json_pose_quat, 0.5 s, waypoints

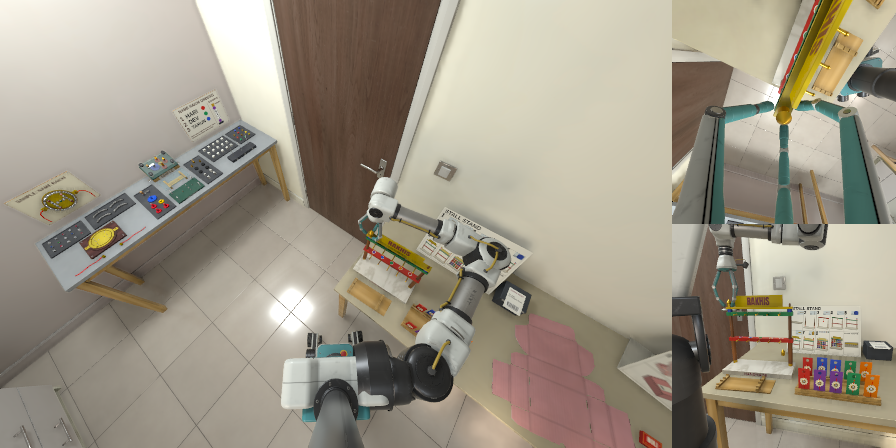R 544 -182 308, 0 3 -100, -72 69 2, 35, tips 0 -24 199, 21 12 199, -21 12 199. Base. Camera 48 -11 1197, 53 -1 -85, -3 -100 0
{"arm": {"position": [0.544, -0.182, 0.308], "rotation": [0.004, -0.391, 0.920, 0.013], "gripper": 0.035, "thumb": [0.000, -0.024, 0.199], "index": [0.021, 0.012, 0.199], "middle": [-0.021, 0.012, 0.199]}, "base": [0.000, 0.000, 0.000]}

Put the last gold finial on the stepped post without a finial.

{"arm": {"position": [0.545, -0.185, 0.355], "rotation": [0.003, -0.391, 0.920, 0.011], "thumb": [0.000, -0.024, 0.200]}}
